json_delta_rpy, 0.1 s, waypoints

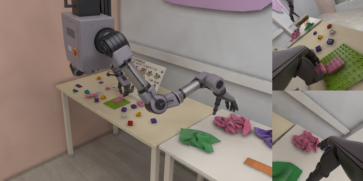R 592 -425 195, 0 0 -100, 100 0 0, 96, tips 15 -12 123, 26 105 124, 5 106 125, -16 106 122, -40 102 103. L 384 337 37, -1 0 -100, -23 97 0, 25, tips 15 -25 124, 22 -66 125, 5 -65 126, -12 -43 56, -28 -40 51. Base. Camera -503 -1320 910, 47 78 -41, 86 -51 1

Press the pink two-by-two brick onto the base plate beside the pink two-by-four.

{"right": {"position": {"x": -0.7, "y": 0.1, "z": 0.3}}, "left": {"position": {"x": -0.1, "y": 0.8, "z": 0.5}, "rotation": {"roll": 0.0, "pitch": 0.0, "yaw": 0.9}, "grip": 0.11, "thumb": {"thumb_x": 4.0, "thumb_y": -35.6, "thumb_z": -14.5}, "index": {"index_x": -1.0, "index_y": 17.9, "index_z": -6.0}, "middle": {"middle_x": 0.0, "middle_y": 18.9, "middle_z": -8.2}, "ring": {"ring_x": 0.1, "ring_y": 0.0, "ring_z": -0.1}, "little": {"little_x": 0.4, "little_y": 0.7, "little_z": -0.4}}, "base": {"forward": -0.2, "left": 0.7, "turn_left": 0.0}}
